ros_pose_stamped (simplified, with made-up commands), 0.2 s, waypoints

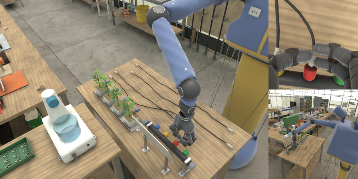R 790 79 932, 4 0 -100, -14 99 0, 1, tips 0 -13 158, 15 9 159, -15 12 160. Base. Camera 1276 453 1849, -38 -63 -67, -81 58 -8
pose: {position: {x: 0.7904, y: 0.0789, z: 0.9321}, orientation: {x: -0.070, y: 0.997, z: 0.001, w: 0.019}}
gripper: {position: 0.0013}
thumb: {thumb_x: 0.0000, thumb_y: -0.0131, thumb_z: 0.1581}
index: {index_x: 0.0152, index_y: 0.0093, index_z: 0.1595}
middle: {middle_x: -0.0152, middle_y: 0.0121, middle_z: 0.1602}
base: {forward: 0.0000, left: 0.0000, turn_left: 0.000}

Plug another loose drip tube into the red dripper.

pose: {position: {x: 0.7999, y: 0.0799, z: 0.9332}, orientation: {x: -0.070, y: 0.997, z: 0.001, w: 0.019}}
gripper: {position: 0.0000}
thumb: {thumb_x: 0.0000, thumb_y: 0.0077, thumb_z: 0.1441}
index: {index_x: 0.0152, index_y: -0.0068, index_z: 0.1498}
middle: {middle_x: -0.0152, middle_y: -0.0071, middle_z: 0.1491}
base: {forward: 0.0001, left: 0.0000, turn_left: 0.000}
